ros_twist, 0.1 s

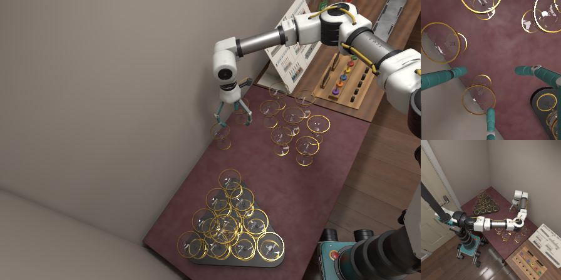R 500 -493 187, -1 0 -100, 1 100 0, 93, tips 0 -53 199, 46 27 200, -46 27 200. Base. Camera 378 147 1069, 21 -51 -83, -98 -7 -20

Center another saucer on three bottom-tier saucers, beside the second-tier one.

twist: {linear: {x: -0.008, y: -0.219, z: -0.068}, angular: {x: 0.03, y: 0.00, z: -0.15}}
gripper: {position: 0.094}
thumb: {thumb_x: 0.000, thumb_y: 0.000, thumb_z: 0.000}
index: {index_x: 0.000, index_y: 0.000, index_z: 0.000}
middle: {middle_x: 0.000, middle_y: 0.000, middle_z: 0.000}
cmd_vel: {linear: {x: 0.000, y: 0.000}, angular: {z: 0.00}}
